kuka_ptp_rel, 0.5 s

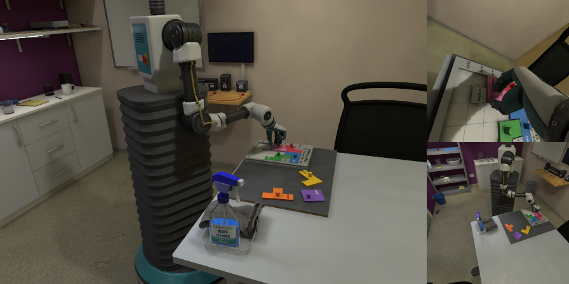R joints -6 7 100 11 -54 -10, 419 -257 48, 4 -3 -100, 99 17 4, 22, tips 15 28 124, 24 65 125, 6 65 125, -10 41 61, -21 40 56. Torso joints 444. Base. Camera -603 -1260 664, 51 77 -38, 82 -57 -5

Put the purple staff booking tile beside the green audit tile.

PTP_REL {A1 -2.45, A2 3.33, A3 6.56, A4 -2.33, A5 -4.35, A6 10.77}
GRIP(24.4)
SET_thumb({thumb_x 0.0, thumb_y -1.2, thumb_z 0.0})
SET_index({index_x 0.0, index_y 1.5, index_z -0.1})
SET_middle({middle_x 0.5, middle_y 1.5, middle_z -0.1})
SET_ring({ring_x 0.1, ring_y 0.2, ring_z 2.3})
SET_little({little_x -0.3, little_y 0.1, little_z 1.3})
